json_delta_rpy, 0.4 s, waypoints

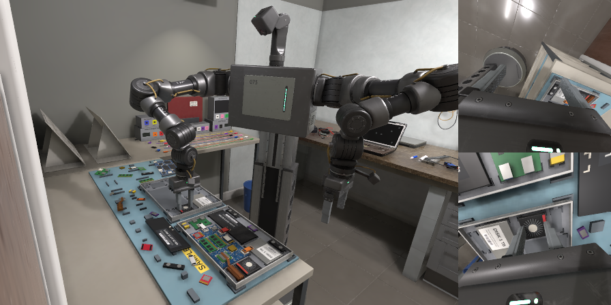R 444 -187 43, 0 0 -100, 91 -42 0, 38. L 399 338 159, 0 0 -100, 97 -26 0, 110. Base. Camera 1182 363 570, -85 -42 -32, -46 89 5

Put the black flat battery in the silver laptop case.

{"right": {"position": {"x": 39.5, "y": 1.0, "z": 21.3}, "rotation": {"roll": -0.2, "pitch": 0.0, "yaw": -0.1}, "grip": 0.73}, "left": {"position": {"x": -1.0, "y": 0.0, "z": 0.7}, "rotation": {"roll": 0.1, "pitch": -0.2, "yaw": -0.6}}}
